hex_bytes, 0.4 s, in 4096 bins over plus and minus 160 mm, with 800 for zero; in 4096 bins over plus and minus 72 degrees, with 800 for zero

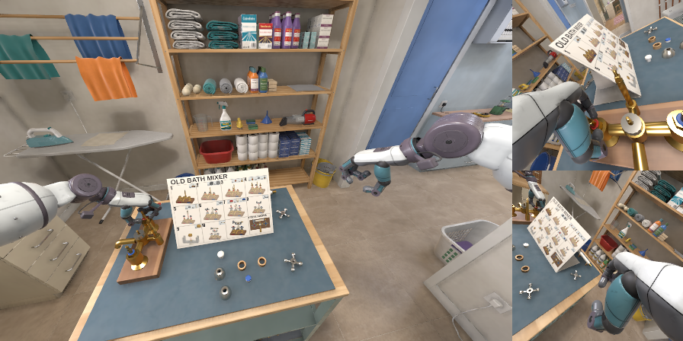R 334 376 423, -2 100 0, -60 -1 80, 18, tips 24 31 133, 26 85 135, 9 55 92. L -468 601 467, 0 100 -1, -81 -1 -59, 14, tips 24 -33 133, 26 -79 135, 9 -55 92. Base. Camera 708, 0 59 81, 100 0 0

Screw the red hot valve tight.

800800800800800800D898008008008008008008008008008247E48087FD80ACACEDC8017B97FD80682D7F28008017F0800800800
